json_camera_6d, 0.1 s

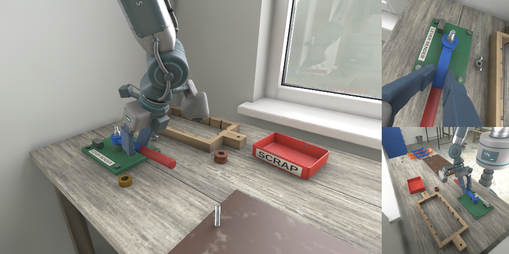R -130 46 593, -34 66 67, 67 -33 67, 22. Camera 333, -3 -91 -42
{"arm": {"position": [-0.130, 0.046, 0.593], "rotation": [-0.661, -0.675, 0.328, 0.667, -0.328, 0.669], "gripper": 0.022}}

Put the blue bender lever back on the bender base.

{"arm": {"position": [-0.129, 0.048, 0.594], "rotation": [-0.668, -0.663, 0.337, 0.666, -0.329, 0.670], "gripper": 0.000}}
